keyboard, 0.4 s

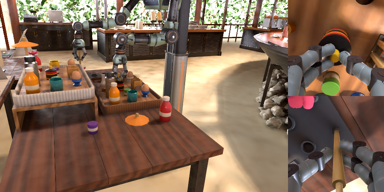R -474 349 1609, -1 100 0, -99 -1 16, 8, tips 0 -13 145, 12 13 146, -12 11 146. L -139 387 1264, -3 100 -2, 80 3 60, 5, tips 0 12 146, 12 -9 146, -12 -10 147. Base. Camera 1259, 1 37 93, 100 -3 0

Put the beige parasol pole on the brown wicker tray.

R> x7 thumb 0 -1 0 index 0 -1 0 L> f2 x5
